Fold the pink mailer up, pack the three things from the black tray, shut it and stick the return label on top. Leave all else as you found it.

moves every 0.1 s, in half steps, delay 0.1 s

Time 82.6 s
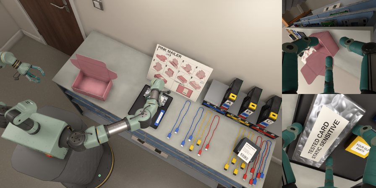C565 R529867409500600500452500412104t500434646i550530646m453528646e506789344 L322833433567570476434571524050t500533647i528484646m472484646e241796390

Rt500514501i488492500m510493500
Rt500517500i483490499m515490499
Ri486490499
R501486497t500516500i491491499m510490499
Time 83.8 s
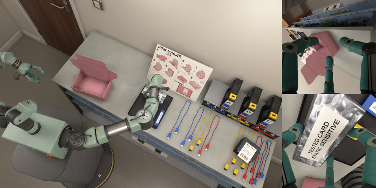C565 R520849407500600500452500412092t500436646i542527647m459527647e509777336 L322833433567570476434571524050t500533647i528484646m472484646e240796390

R293456462500492500500
R287466475500492500500
R293476492500492500500
R305486512498492501500i499490500m503487499
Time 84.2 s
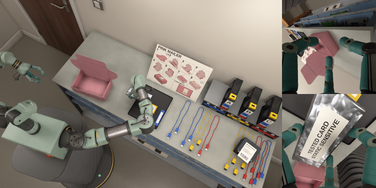C565 R490843402501600500456501410093t500436646i542527647m458526647e509775335 L322833433567570476434571524050t500533647i528484646m472484646e241796390

R318492528499492503500
R323494541499492503500i500489500
R326496546499492503500
R326496549e419500639
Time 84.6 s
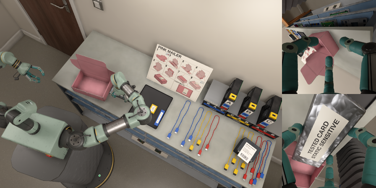C565 R462842407501600500460500409093t500436646i542526647m458526647e502775352 L322833433567570476434571524050t500533647i528484646m472484646e241796390

R328496553500494500500i491493499m510492499e410496636
R330496556501492502500
R334496563501492502500
R338496570501492502500
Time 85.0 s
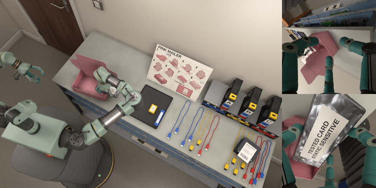C565 R436842415501600500463500407091t500436646i541527647m460527647e488775373 L322833433567570476434571524050t500533647i528484646m472484646e241796390

R341492577501492502500
R367492566
R411494543
hold
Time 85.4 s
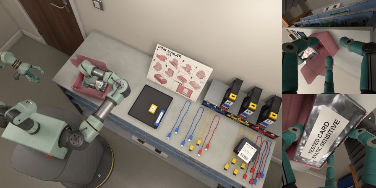C565 R413841427500600499467499406091t500437646i540528647m461528647e470775388 L322833433567570476434571524050t500533647i528484646m472484646e240796390

hold
hold
hold
hold
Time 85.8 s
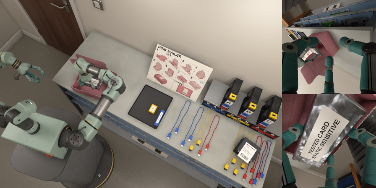C565 R410841428500600500467500406091t500437646i540528647m461528647e468775389 L322833433567570476434571524050t500533647i528484646m472484646e240796390

hold
hold
R502496496
R505494497
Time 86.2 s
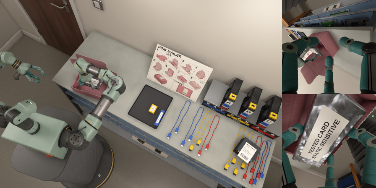C565 R409841428500600500467500406091t500437646i540528647m461528647e468775389 L322833433567570476434572524050t500533647i528484646m472484646e240796390

hold
hold
hold
hold
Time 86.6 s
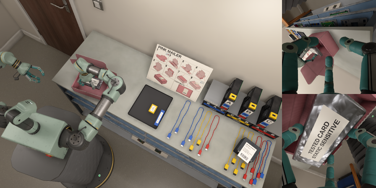C565 R410841428500600500467500406091t500437646i540528647m461528647e468775389 L322833433567570476434571524050t500533647i528484646m472484646e240796390

R501540497
R502580496
R502610496i494491499m506490499
R502610496502500499500
R502592496
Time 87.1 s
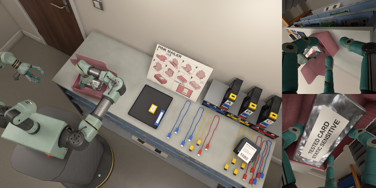C565 R410852428500600499467499406091t500437646i540528647m461527647e468784389 L322833433567570476434571524050t500533647i528484646m472484646e240796390

R502574496
R502552496
R500538496
R501522497
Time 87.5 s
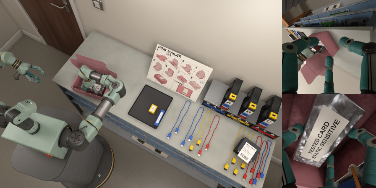C565 R410864428500600500467500406091t500437646i540528647m461527647e467791389 L322833433567570476434571524050t500533647i528484646m472484646e240796390

R501510497
hold
hold
hold
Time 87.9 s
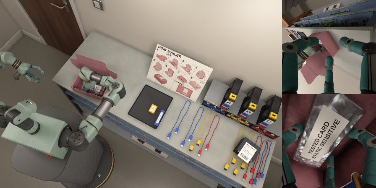C565 R410867428500600500467500406091t500437646i540528647m461527647e467792389 L322833433567570476434571524050t500533647i528484646m472484646e240796390

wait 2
Rt500508501i497495500m503495500
Rt500499500i500500501m500500501
Rt500498500i501501500m499501500
Rt500497500i503501500m498501500
Rt500497500i504502500m496501500
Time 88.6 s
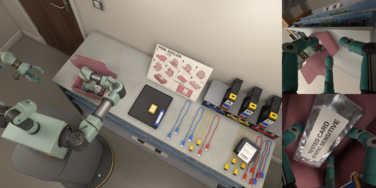C565 R410867428500600500467500406094t500434646i541529648m460529647e467792389 L322833433567570476434571524050t500533647i528484646m472484646e240796390

Rt500495500i511505500m488505500
Rt500490500i517507500m482507500
Rt500495500i515505499m484506499
Rt500501500m490503499
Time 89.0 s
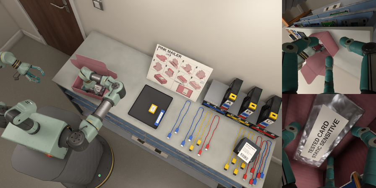C565 R410866428500600500467500406117t500426646i554534648m447534648e467792389 L322833433567570476434571524050t500533647i528484646m472484646e240796390

hold
Rt500504501m498500500
hold
R501482497t500501500
R501454497
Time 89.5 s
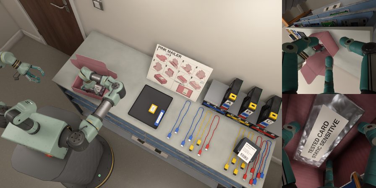C565 R410866428500600500467500406123t500430647i560535647m440535647e467791389 L322833433567570476434571524050t500533647i528484646m472484646e241796390

R501410497i500499500
R501364497
R517358489500504500500
R542388474500512500500
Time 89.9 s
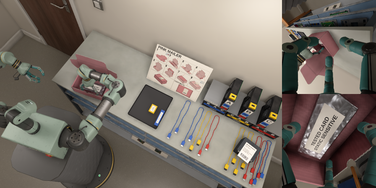C565 R410853428500600501467501406123t500431646i560535647m440535647e468781389 L322833433567570476434571524050t500533647i528484646m472484646e240796390

R587434451498526501500
R634466428498542501500
R669484416498552501500
R683490415500556500500
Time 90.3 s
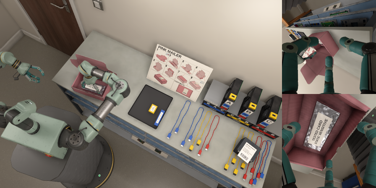C565 R423842421500600500454500411123t500431646i560535647m440535647e483776378 L322833433567570476434572524050t500533647i528484646m472484646e241796390

R682494422500556500500
R676496431499554498500
R674498439499554498500
R673500442499552498500
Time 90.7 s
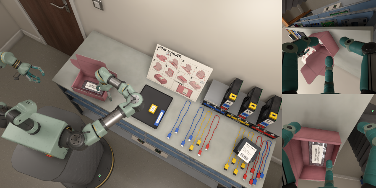C565 R451842410500600500430500428123t500431646i560534647m440535647e500777356 L322833433567570476434571524050t500533647i528484646m472484646e240796390

R673500445500552500500
R673502445500550500500
R671508446500550500500
R669518447499550498500
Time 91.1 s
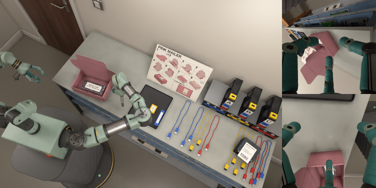C565 R477842402500600500414500450123t500431646i560534647m440535647e509778336 L322833433567570476434571524050t500533647i528484646m472484646e240796390

R670530448499550498500
R669540450499550498500
R669548450499550498500
R667556451500550500500
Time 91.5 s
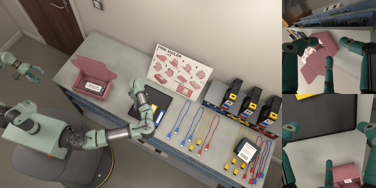C565 R503847395500600500403499474123t500431646i560534647m440535647e512781324 L322833433567570476434571524050t500533647i528484646m472484646e241796390

R641550457501542497500e505512474
R593534471501528497500e501506490
R547514485501514497500
hold
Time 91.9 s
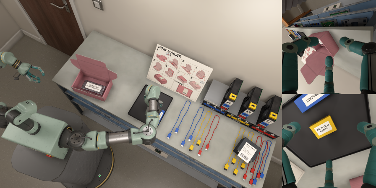C565 R523854389500600500400500495123t500431646i560534647m440535647e512783320 L322833433567570476434571524050t500533647i528484646m472484646e241796390

hold
hold
hold
hold
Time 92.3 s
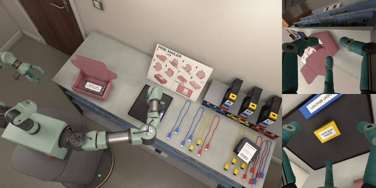C565 R525854389500600500400500496123t500431646i560534647m440535647e512783320 L322833433567570476434571524050t500533647i528484646m472484646e241796390

hold
R497498499
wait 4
R499502498t500509500i493496500m506496500
R499508498t500512500i490494500m509494500
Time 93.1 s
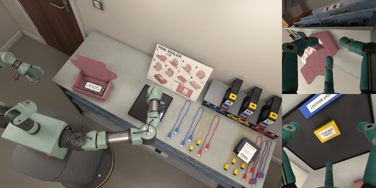C565 R524855389500600500400500496123t500431646i560534647m440535647e512783320 L322833433567570476434571524050t500533647i528484646m472484646e241796390

R499514498t500511500i490494500m509494500
R499518498t500507500i490494500m510494500
R499520498t500504500i490494500m510494500
R499524498t500503500i490494500m510494500
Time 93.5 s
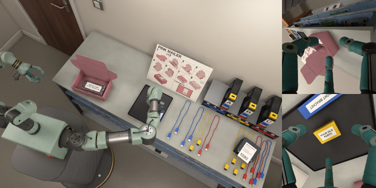C565 R524857389500600500400500496096t500443646i548528647m451528647e512784321 L322833433567570476434571524050t500533647i528484646m472484646e241796390

R499526498t500505500i491495500m510494500
R499528498t500507500i496498500m504498500
R499530498t500509500i497498500m504498500
R499530498t500500501i498499500
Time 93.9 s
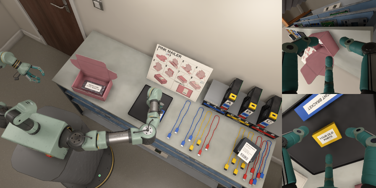C565 R524861389500600500400500496078t500449646i539522647m460523647e512786321 L322833433567570476434571524050t500533647i528484646m472484646e241796390

R499534498t500502500i493496499m508496499
R499534498t500503500i499500500m501499500
R499526498i496498499m503498499
Rt500510499i493496499m507495499
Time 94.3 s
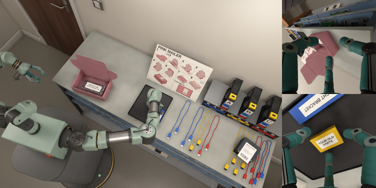C565 R524867389500600500400500496070t500453647i535520646m465521647e512788322 L322833433567570476434571524050t500533647i528484646m472484646e241796390

Rt500502500i502501500m498501500
hold
Rm493504501
Rt500499500
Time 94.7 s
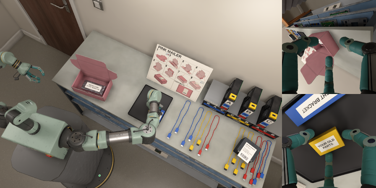C565 R524868389500600500400500496067t500457646i536521646m465520646e512788322 L322833433567570476434571524050t500533647i528484646m472484646e241796390

R499500498m495503501
Rt500504500i496498500m502499500
Rt500505500m504498500
hold
R499500498500500500500t500505500i496498500m504498500
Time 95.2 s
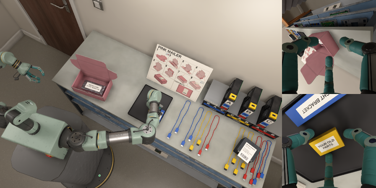C565 R524868389500600500400500496065t500460647i535520646m464520646e512788322 L322833433567570476434571524050t500533647i528484646m472484646e241796390

Rt500505500i496498500m504498500
Rt500505500i496498500m504498500
R500500496t500505500i496498500m504498500
Rt500505500i496498500m504498500
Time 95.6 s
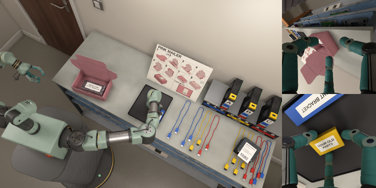C565 R524868389500600500400500496056t500466647i531518646m468518646e512788322 L322833433567570476434571524050t500533647i528484646m472484646e241796390

Rt500505500i496498500m504498500
Rt500505500i496498500m504498500
Rt500503499i497498499m503498499
Rt500506497i492494497m509495497
Rt500510496i486491495m514491495
hold
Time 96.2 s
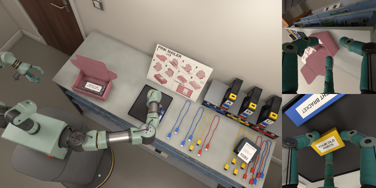C565 R524868389500600500400500496049t500469646i528516646m471517646e512788322 L322833433567570476434571524050t500533647i528484646m472484646e241796390

R499496498t500510497i487493496m513492496
R499476498t500510497i493496497
R499452498m511491496
R497424499
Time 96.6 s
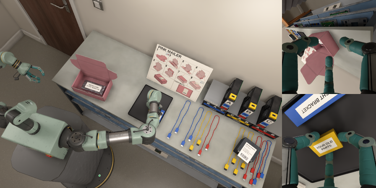C565 R524867389500600500400500496044t500470646i524514645m473517646e512787322 L322833433567570476434571524050t500533647i528484646m472484646e241796390

R488404500
R458404507500498500500
R421412516500496500500m510490496
R375426530500494500500
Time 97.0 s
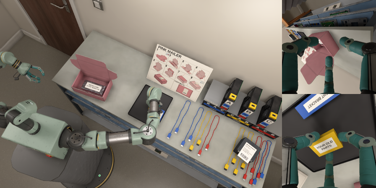C565 R522854389500600500400500496044t500470646i524514645m473517646e512783320 L322833433567570476434571524050t500533647i528484646m472484646e241796390

R337438540
R310450547500494500500e487478574
R298458550500494500500i493496498m510489496e480482597
R301472551500494500500
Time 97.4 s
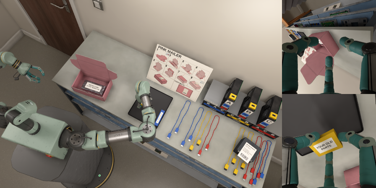C565 R498845396500600500400500493044t500470646i524514645m472517646e511780328 L322833433567570476434571524050t500533647i528484646m472484646e241796390

R310482550501494502500
R320490548499494503500
R326494546499494503500
R330496549
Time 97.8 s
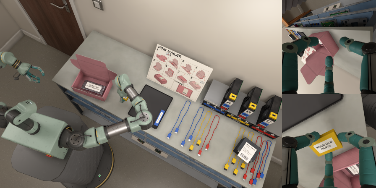C565 R469842404500600500401500490044t500470646i524514645m472516646e505779347 L322833433567570476434571524050t500533647i528484646m472484646e241796390

R330498549501494502500
R332498552
R334498556500494500500t500511496i495495498m510488495
R338500561500494500500
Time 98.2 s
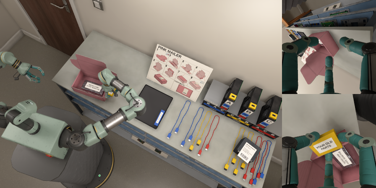C565 R443842412500600500401500487044t500470646i524514645m472516646e493781367 L322833433567570476434571524050t500533647i528484646m472484646e241796390

R342500567500494500500
R344502575501494502500
R349502582
R351502590501494502500
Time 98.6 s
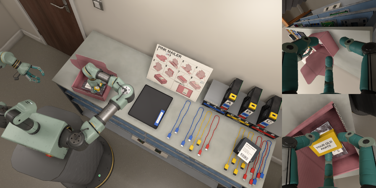C565 R419843423500600500401500484044t500469646i524514645m471515646e474782385 L322833433567570476434571524050t500533647i528484646m472484646e240796390

R360502589
R397502566
R441500537t500511497i496496499
hold
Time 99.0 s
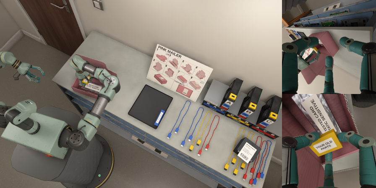C565 R398843436500600499402500482044t500469646i524514645m471515646e455782396 L322833433567570476434571524050t500533647i528484646m472484646e240796390

hold
hold
hold
hold
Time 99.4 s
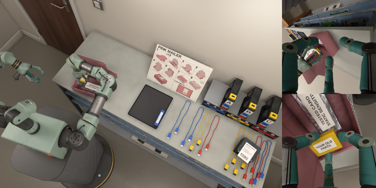C565 R397843437500600500402500482045t500469646i524514645m472515646e455782396 L322833433567570476434571524050t500533647i528484646m472484646e241796390

hold
hold
hold
Rt499512496i497496499
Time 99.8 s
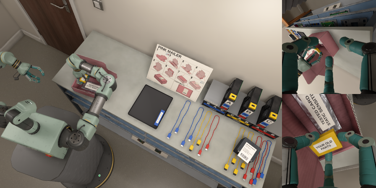C565 R397843437500600500402500482045t500469646i524514645m472515646e455782396 L322833433567570476434572524050t500533647i528484646m472484646e240796390

hold
hold
R501542497
R501584497
R501608497
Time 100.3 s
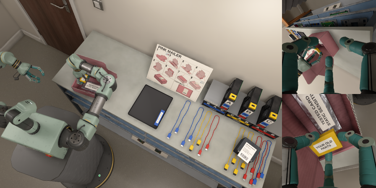C565 R397846437500600500402500482045t500469646i525514646m472515646e454785396 L322833433567570476434571524050t500533647i528484646m472484646e240796390

R502600499
R502576499
R501552497
R501530497
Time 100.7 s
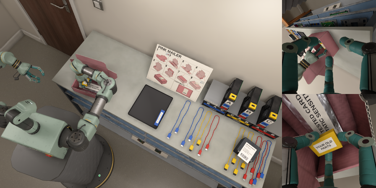C565 R397861437500600500402500482045t500469646i525514646m472515646e454794395 L322833433567570476434571524050t500533647i528484646m472484646e241796390

hold
R501504497
hold
hold
